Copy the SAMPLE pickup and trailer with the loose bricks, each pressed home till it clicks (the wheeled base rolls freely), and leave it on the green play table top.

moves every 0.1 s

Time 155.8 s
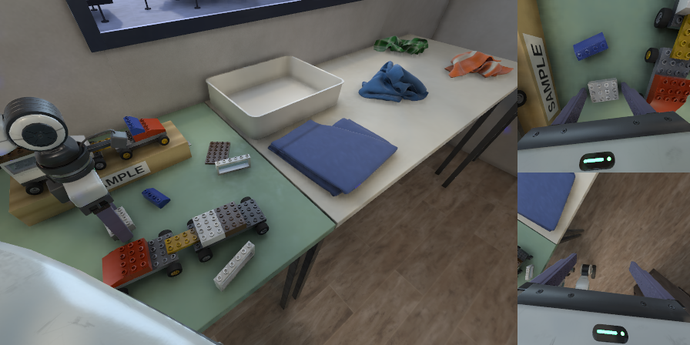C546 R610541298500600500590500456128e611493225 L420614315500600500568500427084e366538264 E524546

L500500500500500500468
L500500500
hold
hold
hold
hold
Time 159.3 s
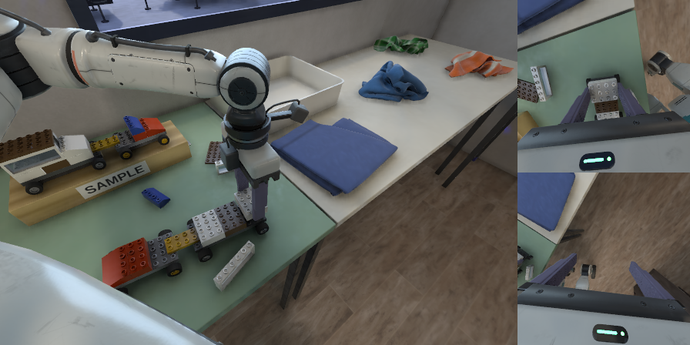C546 R610541298500600500590500456128e611493226 L495601319500600500546500411063e420526320 E524546

L499514500
L499510500
L499506500
L500503500
L500502500
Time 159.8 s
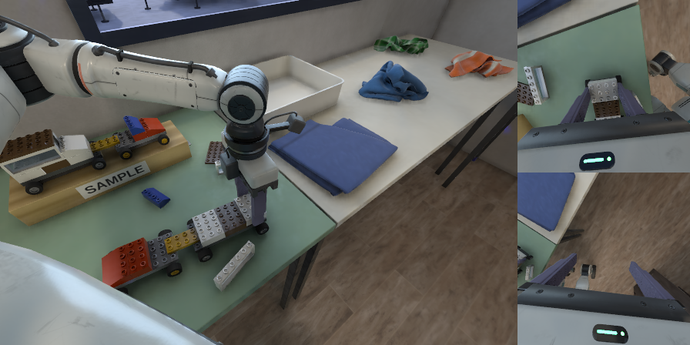C546 R610541298500600500590500456128e611493225 L494604319500600500546500411063e420528320 E524546

L500503500
L500507500
L499512500499500501500
L499519499
L498525499498500502500
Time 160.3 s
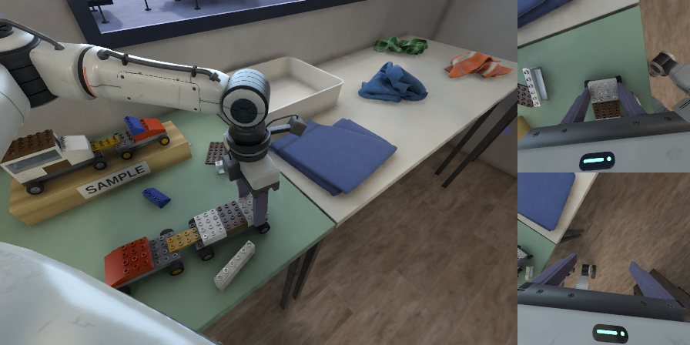C546 R610541298500600500590500456128e611493226 L495606319500600501546500411063e421529321 E524546

L497523498
hold
hold
L495522497
L495517498499500501500
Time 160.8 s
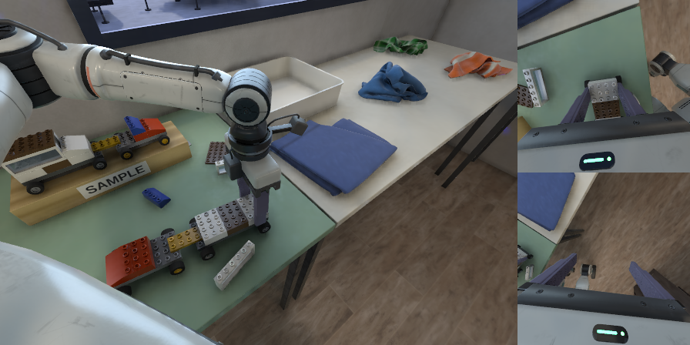C546 R610541298500600500590500456128e611494226 L496606320500600500546500411063e421529322 E524546

L496510498
L497506498
L497502499500500500500
L498501499
hold
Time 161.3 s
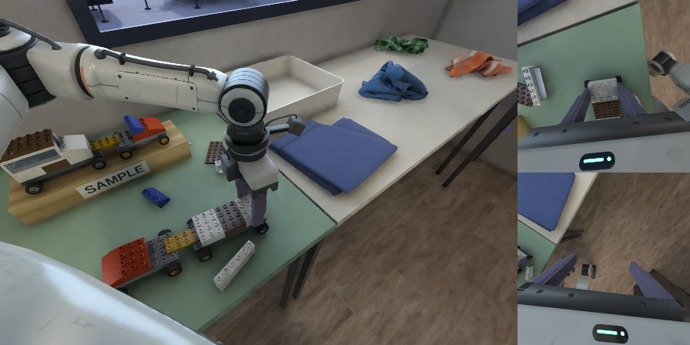C546 R610540298500600500590500456128e611493226 L494605319500600500546500411063e420529321 E524547

hold
hold
L500501500500500500513
hold
hold
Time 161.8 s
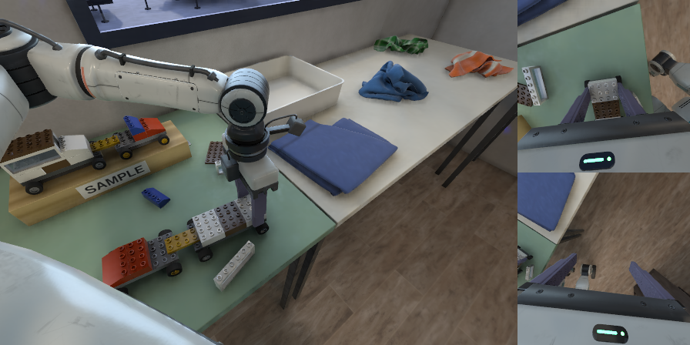C546 R610540298500600500590500456128e611493226 L495606319500600500546500411063e420529321 E524546

hold
hold
hold
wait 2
L500493500
L500485500e500490499
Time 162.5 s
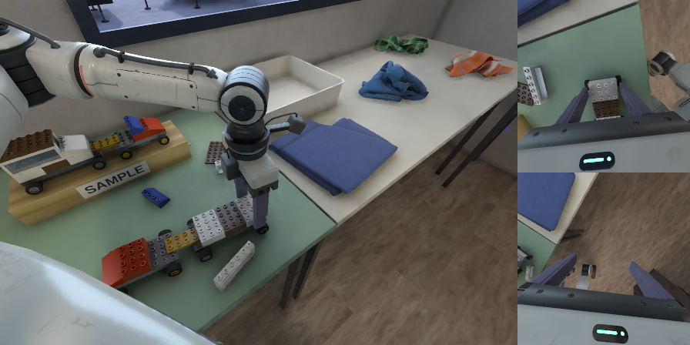C546 R610541298500600500590500456128e611493225 L495604318500600500546500411076e420529321 E524547

L500476500
L500470499500501500540
L499474496500505500500
L498481493500509501500
L497490487500515501500
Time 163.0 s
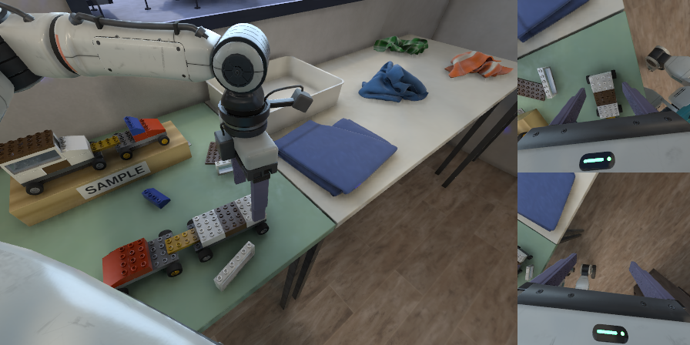C546 R610541298500600500590500456128e611493225 L494592316499600501537501407099e419523320 E524546

L496497482500521500500
L494502476499528500500
L494504473499532500500e497500499
L494506471500534500500e499501500
L493508470500535500500e500501500
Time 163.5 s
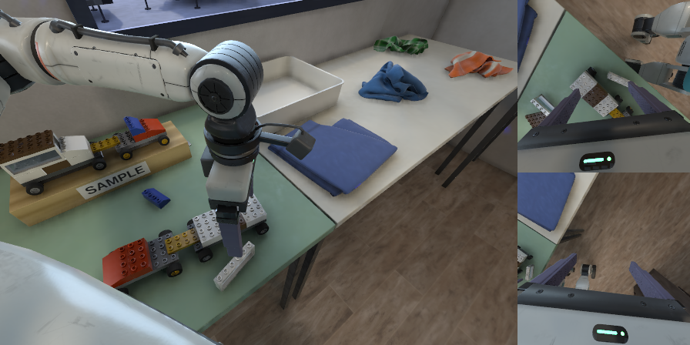C546 R610541298500600500590500456128e611494225 L491593302500600501481501402116e418523319 E524546

L493510471499533500500e500505501
L494510475499530500500e503505501
L496511480500524500500
L497511484500518500500
L498510490500511500500
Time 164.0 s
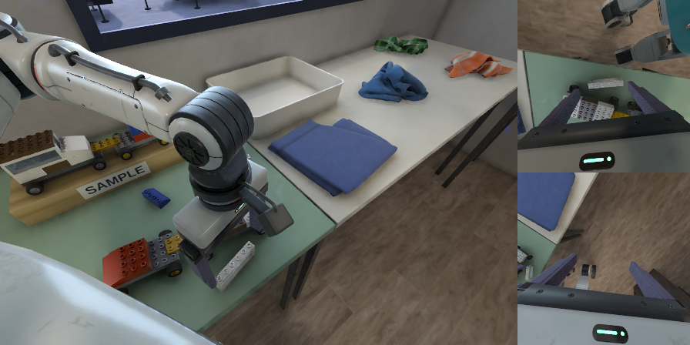C546 R610541298500600500590500456128e611493225 L488599291500600501439501421116e419526320 E524546

L498508495499506500500
L499506499
L500505500500500500500
hold
hold
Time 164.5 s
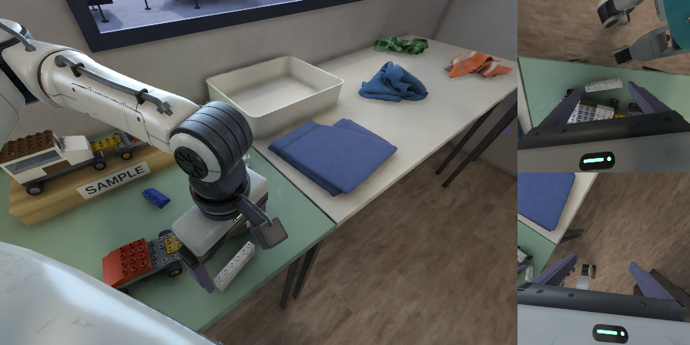C546 R610541298500600500590500456128e611493225 L488602290500600500436500423116e420527320 E524546

hold
L500509500
L500519500
L500522500
L500520500
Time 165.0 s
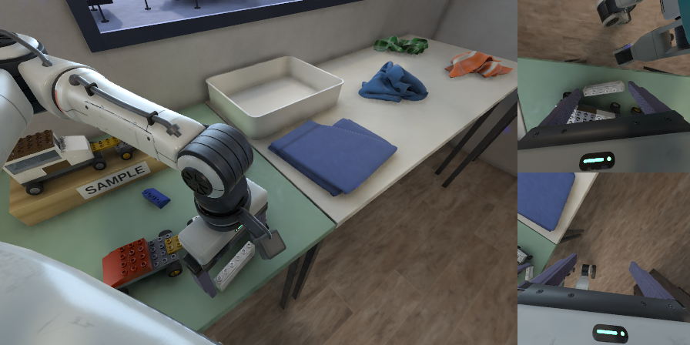C546 R610541298500600500590500456128e611493225 L488609290500600500436500423116e420531321 E524547

L500515500
L500510500
L500506500
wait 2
L500500500500500500468
hold
